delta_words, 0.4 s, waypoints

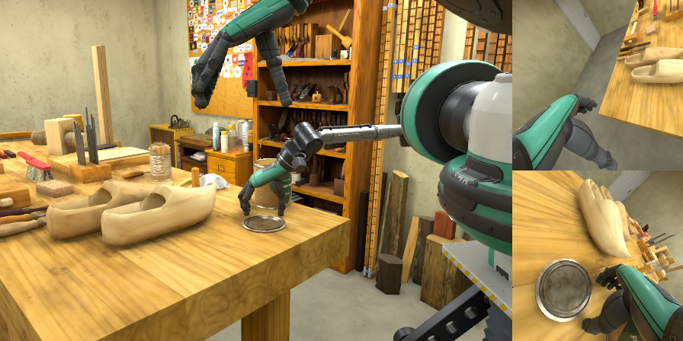R 19 340 937, 1 99 17, -99 -1 11, 72, tips 15 3 124, 21 90 126, 4 90 125, -12 91 122, -27 92 108. L -16 33 555, 0 100 0, 100 0 0, 96, tips 15 12 123, 21 -106 124, 4 -106 125, -13 -107 122, -28 -104 102. Camera 355, 0 24 97, 100 0 0

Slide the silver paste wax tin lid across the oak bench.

R left 6 near 51 tipaway 0 open 1t500499500i501500499m500500500r500500500l500500500 L right 0
